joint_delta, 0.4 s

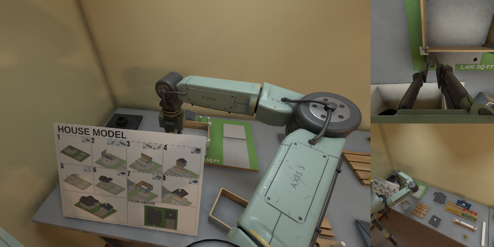R joints 23 107 -89 112 -73 84 73, 599 257 837, 0 1 -100, 26 -97 -1, 19. Torso joints 581. Base. Camera 232 35 1317, 67 31 -67, 42 -91 0

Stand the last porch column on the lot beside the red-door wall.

R565524553515541532464505 B500500500
